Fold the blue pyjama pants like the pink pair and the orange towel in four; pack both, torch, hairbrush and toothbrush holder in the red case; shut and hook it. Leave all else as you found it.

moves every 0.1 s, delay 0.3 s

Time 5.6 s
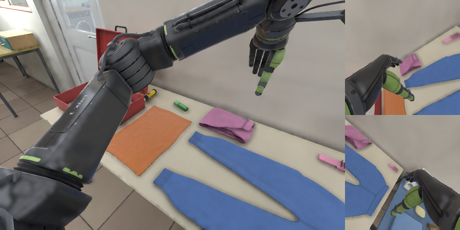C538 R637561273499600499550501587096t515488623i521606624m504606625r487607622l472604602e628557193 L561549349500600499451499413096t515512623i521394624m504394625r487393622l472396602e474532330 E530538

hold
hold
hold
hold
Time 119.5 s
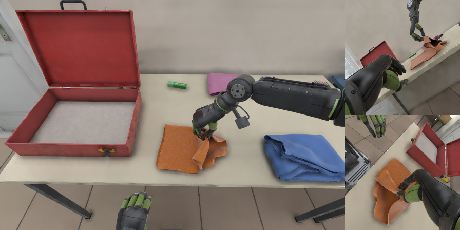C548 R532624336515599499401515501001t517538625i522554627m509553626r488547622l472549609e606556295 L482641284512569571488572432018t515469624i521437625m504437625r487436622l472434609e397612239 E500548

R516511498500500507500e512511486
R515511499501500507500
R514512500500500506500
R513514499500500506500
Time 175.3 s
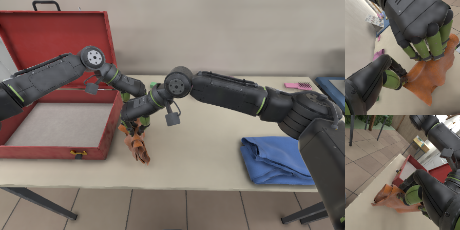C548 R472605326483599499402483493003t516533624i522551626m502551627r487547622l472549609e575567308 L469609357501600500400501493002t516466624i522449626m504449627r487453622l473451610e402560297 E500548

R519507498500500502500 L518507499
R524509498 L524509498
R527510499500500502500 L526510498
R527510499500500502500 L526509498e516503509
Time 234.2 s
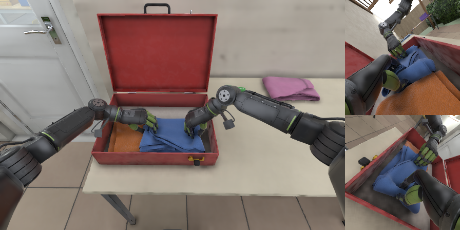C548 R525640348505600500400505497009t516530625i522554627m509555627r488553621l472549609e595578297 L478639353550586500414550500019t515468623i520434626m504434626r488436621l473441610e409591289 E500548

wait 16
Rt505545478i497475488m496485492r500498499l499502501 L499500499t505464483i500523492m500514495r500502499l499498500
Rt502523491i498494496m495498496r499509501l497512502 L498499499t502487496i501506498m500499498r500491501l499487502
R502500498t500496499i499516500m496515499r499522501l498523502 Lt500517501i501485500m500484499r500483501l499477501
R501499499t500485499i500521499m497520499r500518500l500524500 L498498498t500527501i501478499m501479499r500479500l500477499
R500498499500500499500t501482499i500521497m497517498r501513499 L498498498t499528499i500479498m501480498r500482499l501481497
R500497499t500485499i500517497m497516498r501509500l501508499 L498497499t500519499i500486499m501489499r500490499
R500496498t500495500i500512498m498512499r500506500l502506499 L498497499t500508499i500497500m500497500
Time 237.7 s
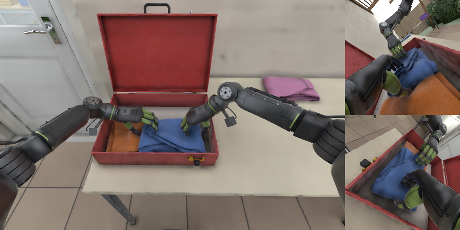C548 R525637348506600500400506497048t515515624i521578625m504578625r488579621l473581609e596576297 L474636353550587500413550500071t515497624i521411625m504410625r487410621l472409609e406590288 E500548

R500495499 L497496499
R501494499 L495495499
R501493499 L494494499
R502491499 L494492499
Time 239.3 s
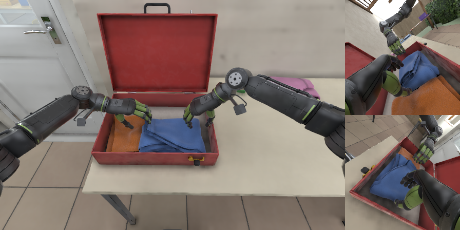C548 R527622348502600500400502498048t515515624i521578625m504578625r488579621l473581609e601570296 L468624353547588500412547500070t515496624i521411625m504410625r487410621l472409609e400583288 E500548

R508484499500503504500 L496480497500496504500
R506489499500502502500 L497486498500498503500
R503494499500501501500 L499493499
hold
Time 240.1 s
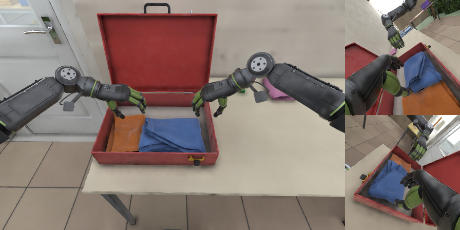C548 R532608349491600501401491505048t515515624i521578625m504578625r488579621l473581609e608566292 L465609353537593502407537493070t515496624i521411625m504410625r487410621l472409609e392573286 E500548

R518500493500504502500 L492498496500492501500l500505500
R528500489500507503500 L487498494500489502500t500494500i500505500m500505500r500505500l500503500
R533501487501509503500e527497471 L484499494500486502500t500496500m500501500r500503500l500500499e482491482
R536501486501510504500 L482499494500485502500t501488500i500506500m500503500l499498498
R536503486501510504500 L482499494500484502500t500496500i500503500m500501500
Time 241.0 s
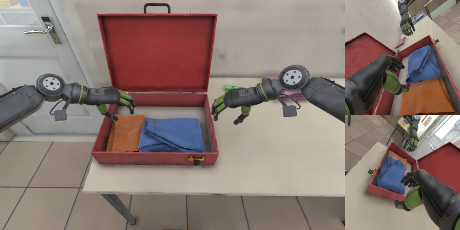C548 R550609342485599504404484522056t515511624i521582625m504582625r487583621l473585609e622566275 L455609351532594511412534467049t515483624i521421625m504417625r488417621l473417610e382569274 E500548

R529504487502509503500 L483499494499484501500
R529505488502509503500 L483499494499485501500
R529506488501508503500 L483500494499485501500
R528507488501508502500 L483501494499484501500
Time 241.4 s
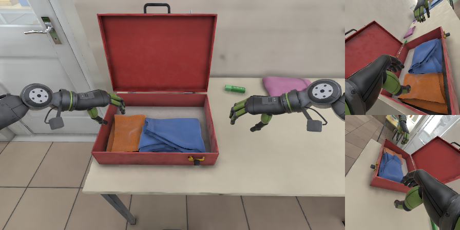C548 R564611337480598508409479535056t515511624i521582625m504582625r487583621l473585609e630564261 L447609349525595517421531447055t515488624i521418625m504418625r488417621l472415609e376565266 E500548

R527507488502508502500 L483501494499484501500
R526508488502508503500 L483501494499484501500
R525508488502508503500 L483502494499484501500
R524509488502508503500 L484502495499485501500
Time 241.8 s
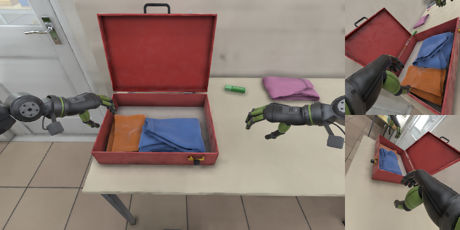C548 R575613333477597512415474545056t515511624i521582625m504582625r487583621l473585609e634559249 L440610347520596521433529432056t515488624i521418625m504418625r488417621l472415609e372561258 E500548

R521509489501507502500 L485501496499486500500
R518508491501507502500 L487501496499487500500
R514505493501505502500 L490501496500490501500
R509503495501503501500 L493501497500494501500
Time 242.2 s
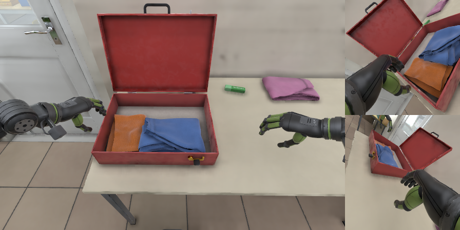C548 R586617329475595518422469554056t515511624i521582625m504582625r487583621l473585609e636554240 L433611345514596523451527417056t515488624i521418625m504418625r488417621l472415609e370559253 E500548

R504502497 L496500499500497500500
hold
L500499499
hold
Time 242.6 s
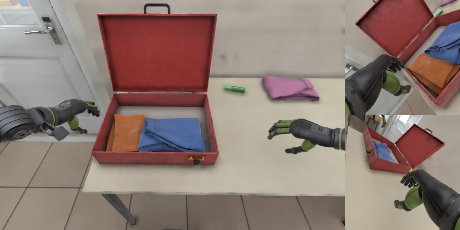C548 R593620326474594522428466560056t515511624i521582625m504582625r487583621l473585609e636551236 L428612344509596525465526410056t515488624i521418625m504418625r488417621l472415609e370558250 E500548

hold
hold
hold
R499499500
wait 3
B502497503
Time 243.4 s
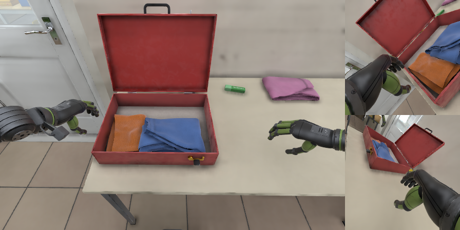C548 R594621325474594522428466561056t515511624i521582625m504582625r487583621l473585609e636551236 L427612344509596525466526410056t515488624i521418625m504418625r488417621l472415609e370558250 E500548

B506490514
B513480528
R502501501 B521469543
B528461554
B533455564
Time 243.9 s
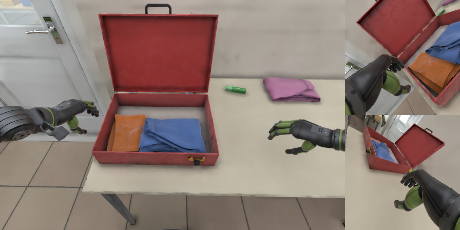C548 R594620326474594522428466561056t515511624i521582625m504582625r487583621l473585609e637551237 L428612344509596525466527410056t515488624i521418625m504418625r488417621l472415609e371558251 E500548

B536451570
B537448573
B537449572
B535452569
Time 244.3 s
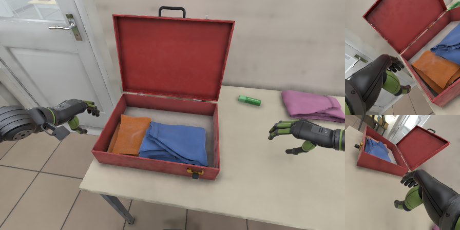C547 R594621326474594522428466561056t515511624i521582625m504582625r487583621l473585609e639551243 L428611344509596525466527410056t515488624i521418625m504418625r488417621l472415609e372558250 E500548

B532457562
B526464552
B520472540
B513481526
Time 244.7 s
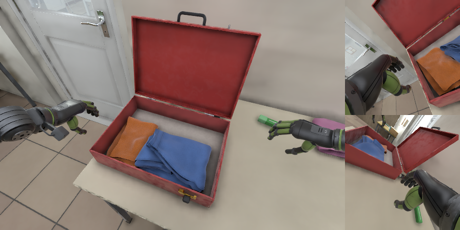C548 R593621326474594522428466561056t515511624i521582625m504582625r487583621l473585609e638551242 L427611344509596525466526410056t515488624i521418625m504418625r488417621l472415609e371558248 E500548

B505492511
hold
hold
hold
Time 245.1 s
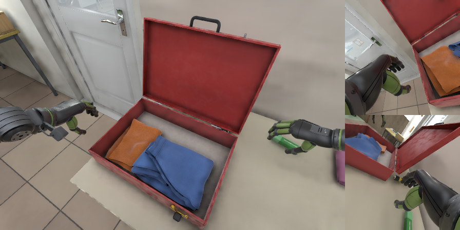C548 R593621325474594522428466561056t515511624i521582625m504582625r487583621l473585609e635550237 L426612343509597525466526410056t515488624i521418625m504418625r488417621l472415609e369558248 E500548

hold
hold
hold
hold
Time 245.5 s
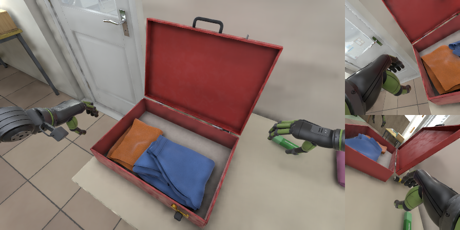C548 R594620326474594522428466561056t515511624i521582625m504582625r487583621l473585609e637551237 L427612344509596525466527410056t515488624i521418625m504418625r488417621l472415609e370558250 E500548

hold
R503499506500499500500
R507500516500498500500
R509502526501497500500
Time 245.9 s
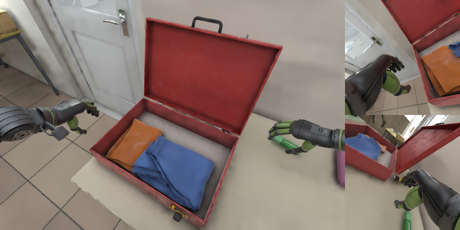C548 R594621325474594522428466561056t515511624i521582625m504582625r487583621l473585609e636551236 L427612344509596525466526410056t515488624i521418625m504418625r488417621l472415609e369558250 E500548

R509503532501497501500
R507504533501497501500
R503506531500496500500
R499506528501496500500
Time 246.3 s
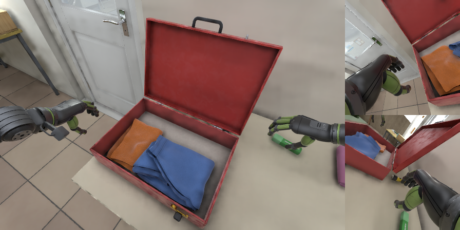C548 R596621330473594522427466559056t515511624i521582625m504582625r487583621l473585609e636556242 L427612344509596525466526410056t515488624i521418625m504418625r488417621l472415609e370558250 E500548

R495507526501497500500
R491510525501498500500
R486511525501498501500
R484512523501498501500
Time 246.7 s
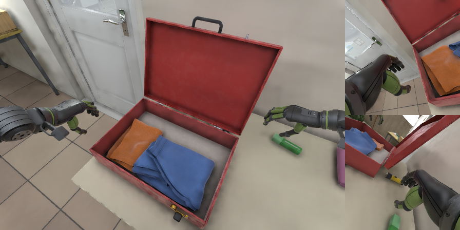C548 R598624346471593521424464554056t515511624i521582625m504582625r487583621l473585609e632566254 L427612344509596525466526410056t515488624i521418625m504418625r488417621l472415609e369558250 E500548

R483511520501498500500e486509524
R486508514e489506518
R490505509500499500500e491505511
R495503503
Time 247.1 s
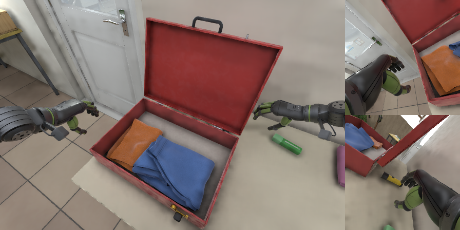C548 R592629357468593520422463551056t515511624i521582625m504582625r487583621l473585609e625574266 L427612343509596525466526410056t515488624i521418625m504418625r488417621l472415609e370558249 E500548

hold
hold
hold
hold
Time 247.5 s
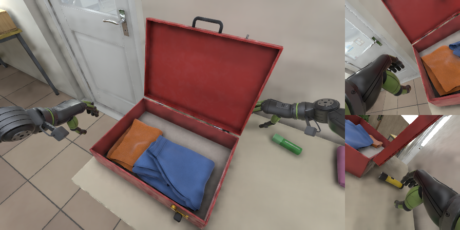C548 R588633361468593520421463549056t515511624i521582625m504582625r487583621l473585609e622576271 L427612343509596525466526410056t515488624i521418625m504418625r488417621l472415609e370558249 E500548

hold
R501499499
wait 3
R495499502500500499500
R489499506500499498500
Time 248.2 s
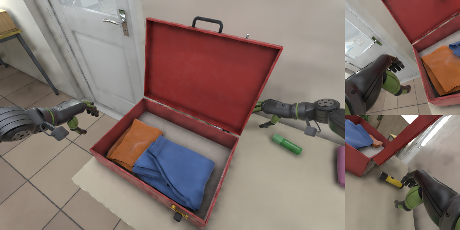C548 R588633361468593520422463549056t515511624i521582625m504582625r487583621l473585609e622576271 L427612343509596525466526410056t515488624i521418625m504418625r488417621l472415609e370558249 E500548

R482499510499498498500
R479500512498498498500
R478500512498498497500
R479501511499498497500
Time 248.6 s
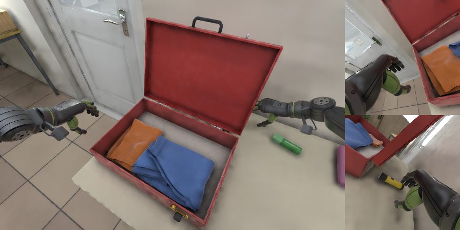C548 R585633363470593519420464549056t515511624i521582625m504582625r487583621l473585609e621576273 L427612343509596525466526410056t515488624i521418625m504418625r488417621l472415609e369558249 E500548

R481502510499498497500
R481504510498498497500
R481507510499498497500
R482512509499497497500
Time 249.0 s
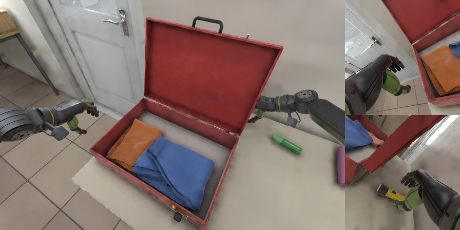C548 R576634368473595516418468547056t515511624i521582625m504582625r487583621l473585609e616577279 L427612343509596525466526410056t515488624i521418625m504418625r488417621l472415609e370558249 E500548

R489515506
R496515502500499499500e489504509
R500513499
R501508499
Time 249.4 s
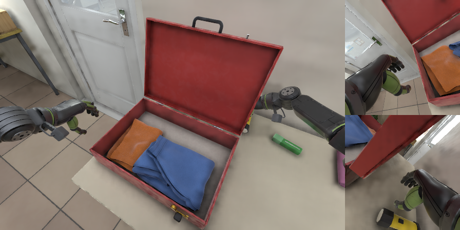C548 R569638373476596512415473544056t515511624i521582625m504582625r487583621l473585609e609578286 L427612343509596525466526410056t515488624i521418625m504418625r488417621l472415609e370558249 E500548

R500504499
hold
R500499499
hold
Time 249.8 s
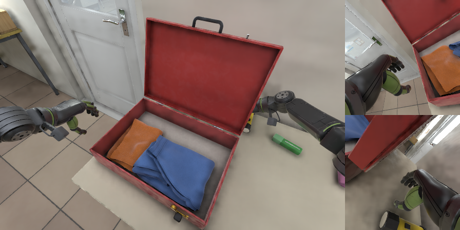C548 R568643373477596512414474544056t515511624i521582625m504582625r487583621l473585609e606580288 L427612343509596525466526410056t515488624i521418625m504418625r488417621l472415609e370558249 E500548

hold
R500493499
R500486499
R500481499499501499500
R502479498499502499500
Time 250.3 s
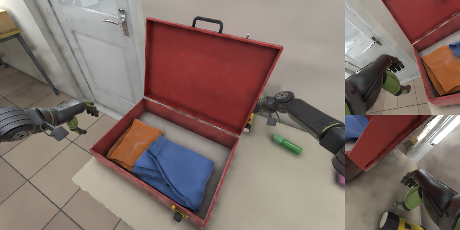C548 R568643373477596512414474544056t515511624i521582625m504582625r487583621l473585609e605580288 L427612343509596525466526410056t515488624i521418625m504418625r488417621l472415609e370558249 E500548

R509480497500505500500
R517483496500507501500
R522488495500507501500
R525493495500507500500
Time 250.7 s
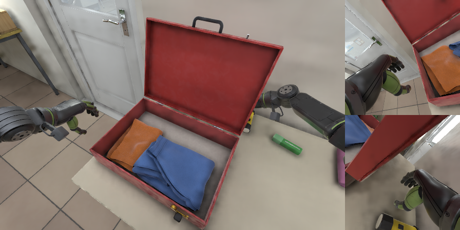C548 R569637373478597512415475546056t515511624i521582625m504582625r487583621l473585609e609577287 L427612343509596525466526410056t515488624i521418625m504418625r488417621l472415609e370558249 E500548

R525497495500506500500
R524499494500506500500e510494491
R522501494500505500500e508496492
R519501495500504500500
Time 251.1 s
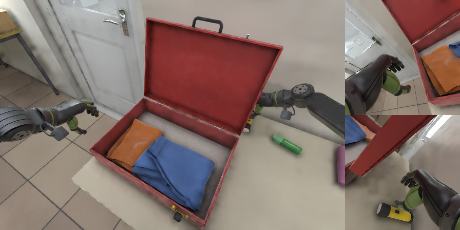C548 R579632371479597515421475555056t515511624i521582625m504582625r487583621l473585609e615574282 L427612343509596525466526410056t515488624i521418625m504418625r488417621l472415609e370558249 E500548

R514501496500503500500
R510500497500503500500
R505500498
hold
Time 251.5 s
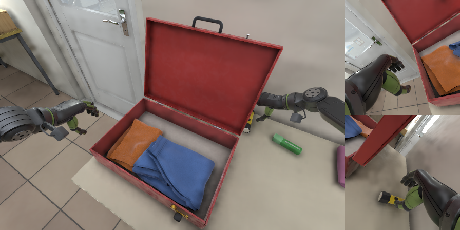C548 R587632370480597516425474561056t515511624i521582625m504582625r487583621l473585609e619573278 L427612343509596525466526410056t515488624i521418625m504418625r488417621l472415609e370558249 E500548

hold
R500499499
hold
R500502501500499500500
R500506503500498499500
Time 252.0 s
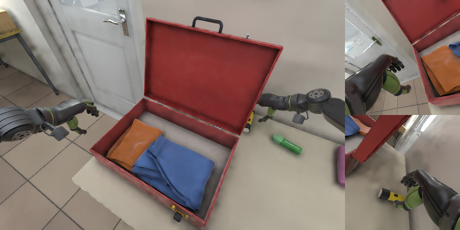C548 R589633369480597516426475562056t515511624i521582625m504582625r487583621l473585609e619573276 L427612343509596525466526410056t515488624i521418625m504418625r488417621l472415609e370558249 E500548

R500511504500497499500
R500513504500496499500
R501515503500496499500
R501515501
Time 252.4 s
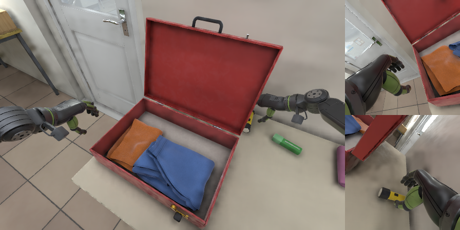C548 R590635370481597516425475561056t515511624i521582625m504582625r487583621l473585609e618574278 L427612343509596525466526410056t515488624i521418625m504418625r488417621l472415609e370558249 E500548

R500514499500499500500
R499511499
R500508499
R500506499
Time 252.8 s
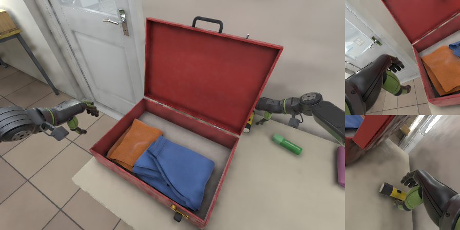C548 R590641371481597515422476558056t515511624i521582625m504582625r487583621l473585609e613577282 L427612343509596525466526410056t515488624i521418625m504418625r488417621l472415609e370558249 E500548

hold
hold
hold
Rt500506500i500495500m500495500r500495500l499496500
